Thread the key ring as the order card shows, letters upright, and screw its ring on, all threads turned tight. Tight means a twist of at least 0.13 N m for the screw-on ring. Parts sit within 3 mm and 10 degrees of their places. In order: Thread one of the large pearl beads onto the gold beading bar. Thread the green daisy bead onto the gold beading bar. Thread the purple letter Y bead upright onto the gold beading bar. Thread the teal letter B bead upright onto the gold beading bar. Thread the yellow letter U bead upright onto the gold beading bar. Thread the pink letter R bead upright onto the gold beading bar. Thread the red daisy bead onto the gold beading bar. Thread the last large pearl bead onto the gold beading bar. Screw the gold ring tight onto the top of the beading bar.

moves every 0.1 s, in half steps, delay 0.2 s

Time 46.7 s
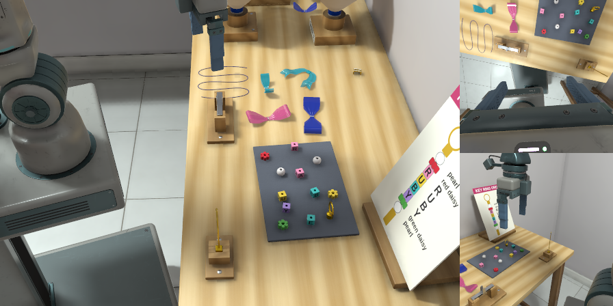C544 R487631448501600500533500406110e400557447

hold
R509512495502494495500
R526530489507486489500
R538544482509480484500
R542548481510476481500
R541548479512476479500
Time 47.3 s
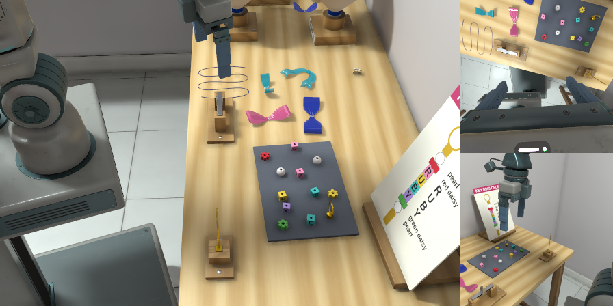C544 R490635447506600503539501408110e401557447

R541548479512476479500
R538546482510478481500
R533538486507482485500
R520524491505488490500
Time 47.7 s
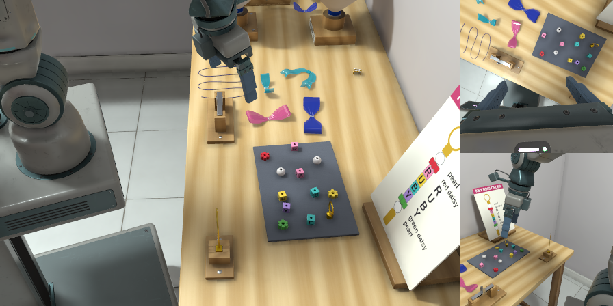C544 R499645442518597514555501417110e406557446

R509508495
hold
hold
R503504501498500501460
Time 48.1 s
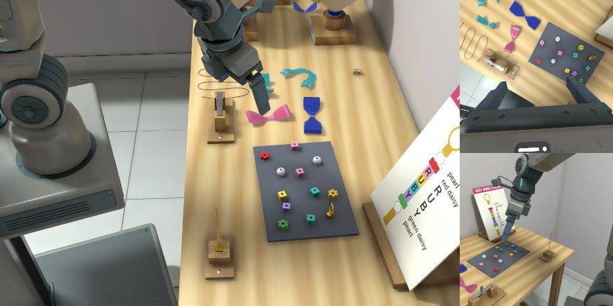C544 R503649441523596518561500421110e411557446

R516520496493500509460
R531540493487500517460
R542558491484502525460
R541566490480502528460
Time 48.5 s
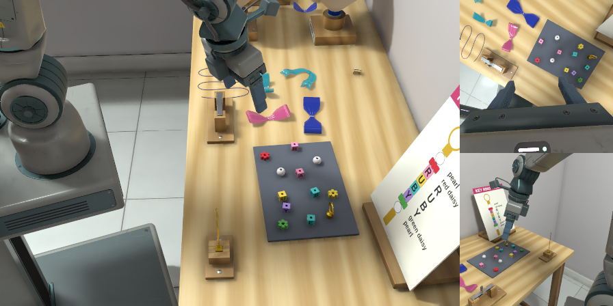C544 R505652440519597514561500421070e414557447

R540570488479502529487
R536572489478502527500
R532572488478502527500
R528572490478502527500
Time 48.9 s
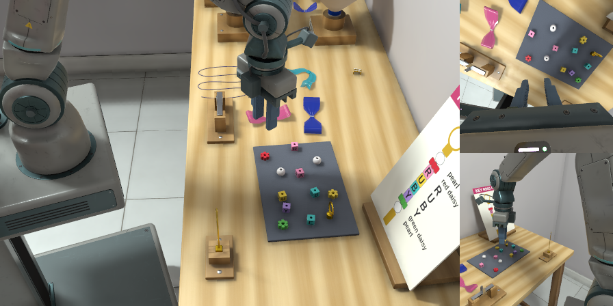C544 R514666438498600500560501420028e437562450

R524572491478502527500
R521568493480502526500
R517558494484502521500
R512544493488502515500
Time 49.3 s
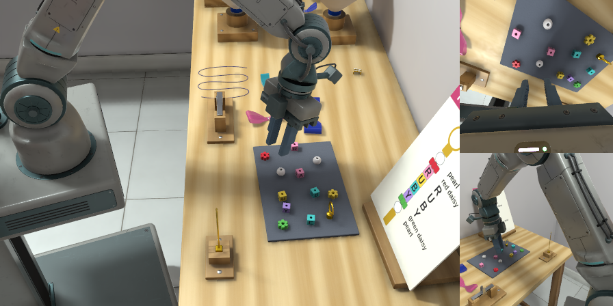C544 R519682436478596484559500419028e458574457

R505524496493502509500
hold
hold
hold
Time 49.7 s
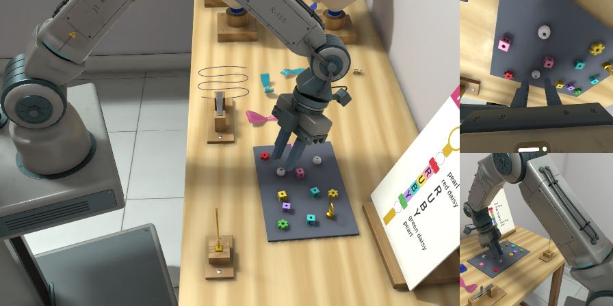C544 R522690435468592478557500418028e470584460

hold
R497516499
R496532499
R497532499
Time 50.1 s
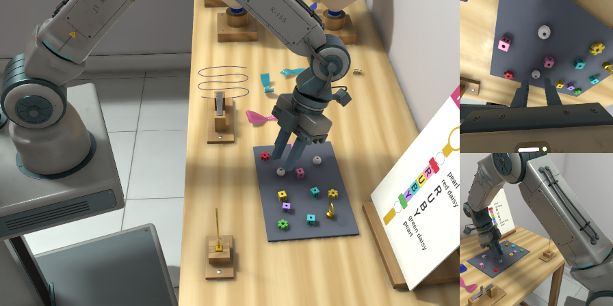C544 R521690435468592477557500418028e470584461

R499520498
R499510498
hold
hold
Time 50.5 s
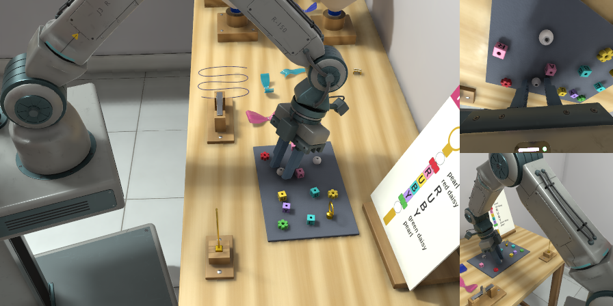C544 R521695435468592477557500418028e472587461

hold
R500500500500500500472
hold
hold
hold
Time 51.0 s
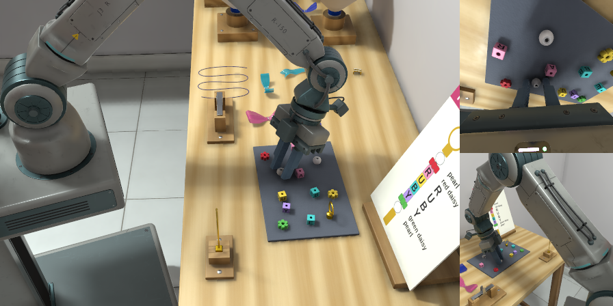C544 R521696435468592478557500418016e472587461

R496484495
R491456486
R480432469
R469422450
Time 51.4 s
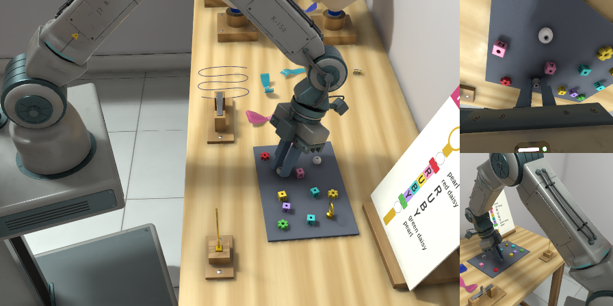C544 R520693434468592478557500418016e472586460

R460422436
R457424428
R453430421
R451438418
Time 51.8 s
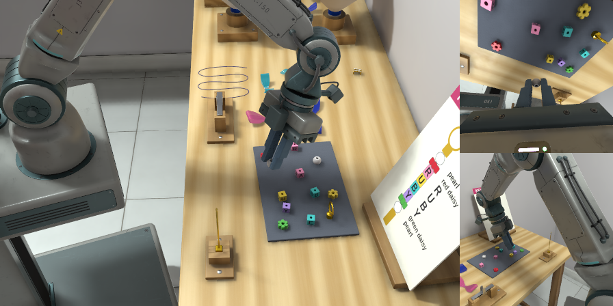C544 R514677423468592478557500418016e462577456

R448444415
R447450413
R448460415
R449472418
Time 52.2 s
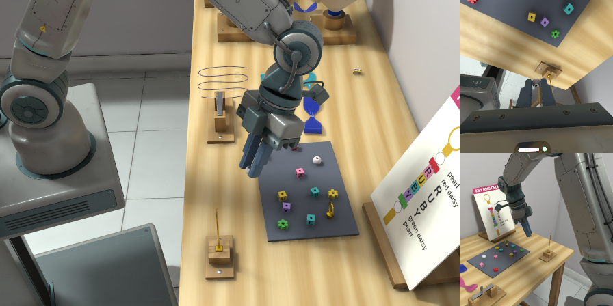C544 R503664405468592478557500418016e451569449

R458484430
R464494443
R478498463
R490500484
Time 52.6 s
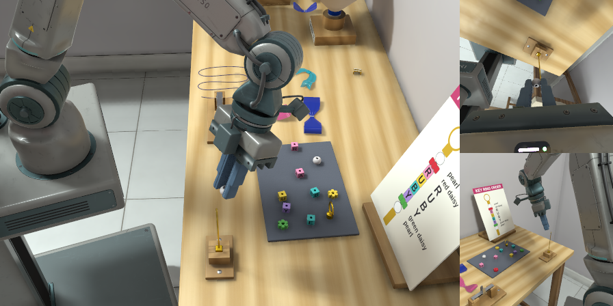C544 R493659389468592478557500418016e445566443

hold
R500500500
hold
R500502500
R500506500
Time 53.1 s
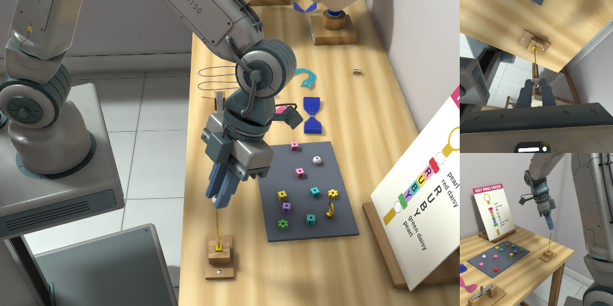C544 R491659385468592477557500418016e444566442

R499510498
R499512498
R499512498
R500512500
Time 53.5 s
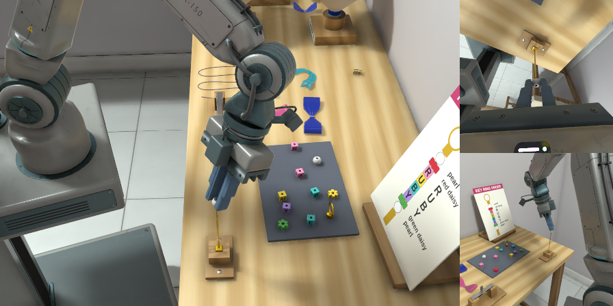C544 R491660385468592477557500418016e445566442

R500512500
R498512501
hold
R500502500
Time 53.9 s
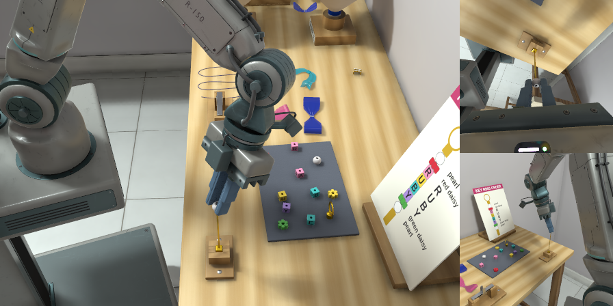C544 R491663385468592477557500418016e446567442

hold
hold
R500530500
R500560500
R500576500e540522500
